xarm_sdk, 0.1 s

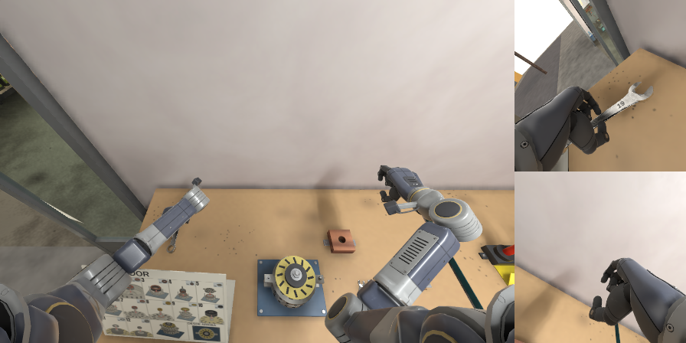R 494 -391 306, 40 0 -91, 91 -1 40, 17, tips 17 24 107, 17 69 108, 6 43 74, -10 40 66, -21 39 60. L 484 316 72, 1 3 -100, -5 -100 -3, 6, tips 17 -31 107, 18 -61 109, 6 -45 63, -10 -44 56, -22 -42 51. Base. Head 0 50. Camera 111 0 837, 64 0 -77, 0 -100 0
right.set_servo_cartesian([494.0, -390.6, 306.0, 156.1, -0.4, 89.8])
right.set_gripper_position(148)
right.move_thumb(17.4, 24.5, 106.6)
right.move_index(17.3, 69.0, 107.9)
right.move_middle(6.5, 43.2, 74.1)
right.move_ring(-9.7, 40.0, 66.2)
right.move_little(-21.0, 38.7, 59.9)
left.set_servo_cartesian([484.0, 316.3, 71.7, -178.2, -0.3, -2.8])
left.set_gripper_position(57)
left.move_thumb(17.2, -31.3, 107.3)
left.move_index(17.8, -60.5, 109.2)
left.move_middle(6.4, -45.0, 62.9)
left.move_ring(-9.9, -43.5, 56.1)
left.move_little(-21.8, -41.8, 51.2)
base.move(0.0, 0.0, 0.0)
head.move(0.1, 49.9)

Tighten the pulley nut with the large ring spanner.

right.set_servo_cartesian([494.1, -390.6, 306.0, 156.1, -0.4, 89.8])
right.set_gripper_position(150)
right.move_thumb(17.3, 24.4, 106.6)
right.move_index(17.8, 69.0, 107.7)
right.move_middle(6.5, 43.2, 73.7)
right.move_ring(-9.7, 40.3, 65.6)
right.move_little(-20.7, 38.6, 59.9)
left.set_servo_cartesian([485.1, 315.3, 73.0, -178.2, -0.3, -2.9])
left.set_gripper_position(0)
left.move_thumb(16.7, -35.9, 104.1)
left.move_index(19.1, -52.1, 103.9)
left.move_middle(6.4, -45.0, 62.8)
left.move_ring(-10.1, -42.9, 56.7)
left.move_little(-21.5, -41.9, 51.3)
base.move(0.1, 0.0, 0.0)
